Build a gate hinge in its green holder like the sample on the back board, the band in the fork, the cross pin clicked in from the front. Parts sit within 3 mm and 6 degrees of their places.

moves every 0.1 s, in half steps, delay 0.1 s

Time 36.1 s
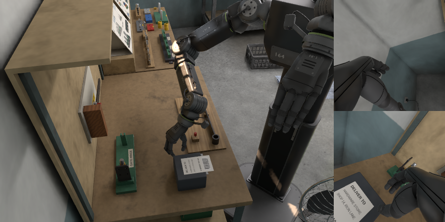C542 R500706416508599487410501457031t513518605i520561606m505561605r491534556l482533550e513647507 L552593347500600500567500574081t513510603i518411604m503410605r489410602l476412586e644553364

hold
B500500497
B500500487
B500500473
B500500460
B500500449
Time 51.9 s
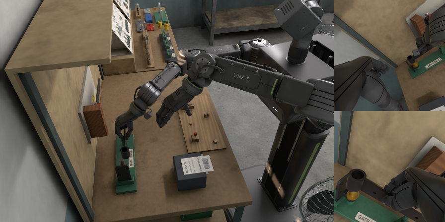C542 R448696426494597476401492492000t513534604i520544606m505545605r491536547l482535543e519659501 L498649404500600500596500527081t513510603i518411604m503410605r489410602l476412586e585609370

hold
R500498503500502503500 L503498503
hold
hold
hold
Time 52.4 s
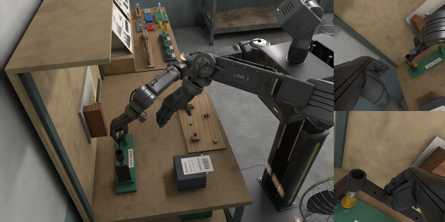C542 R444697425492597476401490493000t513534604i520544606m505545605r491536547l482535543e519660497 L498649404500600500596500527081t513510603i518411604m503410605r489410602l476412586e585609370

hold
hold
hold
Rt507539472i493474484
R503496503
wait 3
R504498504500498500500
R504500504499496499500
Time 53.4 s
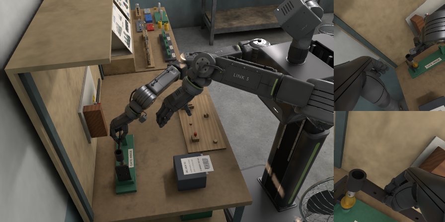C542 R444697425492597476401490493000t513533604i520544606m505544605r491536547l482535543e519660497 L498649404500600500596500527081t513510603i518411604m503410605r489410602l476412586e585609370

R504500504499494499500
R504500501499494499500
R504504501
R504508504
R504514504
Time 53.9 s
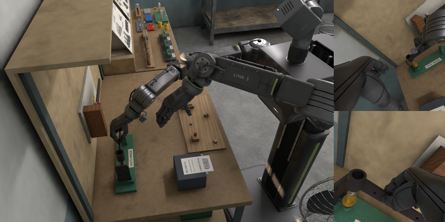C542 R444698426494597475401491490000t513533604i520544606m505544605r491536547l482535543e519660498 L498649404500600500596500527081t513510603i518411604m503410605r489410602l476412586e585609370

R503520506
R503522506
R503522506
R504518504
R506514503
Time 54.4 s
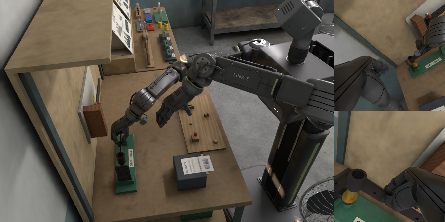C542 R444703426494597475401491489000t513533604i520544606m505544605r491536547l482535543e519663499 L498649404500600500596500527081t513510603i518411604m503410605r489410602l476412586e585609370

R504508501
R504506501
R503504500
R503502500
R504500499
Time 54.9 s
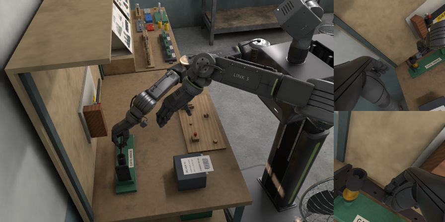C542 R444706426494597475401491489000t513533604i520544605m505544605r491536547l482535543e519665498 L498649404500600500596500527081t513510603i518411604m503410605r489410602l476412586e585609370

hold
hold
R504498501
hold
hold
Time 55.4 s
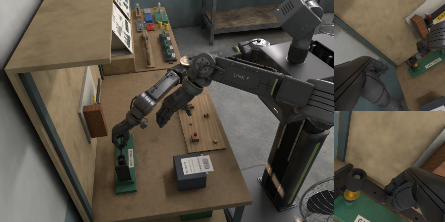C542 R444707426494597475401491489000t513533604i520544606m505544605r491536547l482535543e519665498 L498649404500600500596500527081t513510603i518411604m503410605r489410602l476412586e585609370

hold
R503500503499500499500
R503504503497502497500
R503510503
R504516501
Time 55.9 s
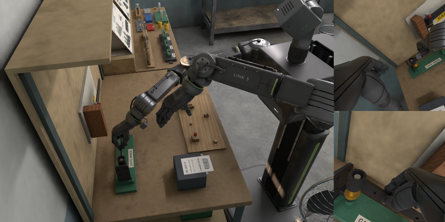C542 R444707426494597475401492490000t513533604i520544606m505544605r491536547l482535543e520665498 L498649404500600500596500527081t513510603i518411604m503410605r489410602l476412586e585609370

R504518501
R503518503
R503516503
R504514504
R506512503t507539473
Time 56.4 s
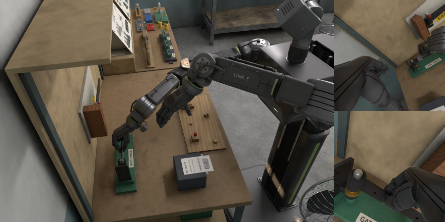C542 R444712426495596474401492490000t513533604i520544606m505544605r491536547l482535543e520668497 L498649404500600500596500527081t513510603i518411604m503410605r489410602l476412586e585609370

R504508501
hold
hold
hold
R504498501t503522490i497486493m499489494
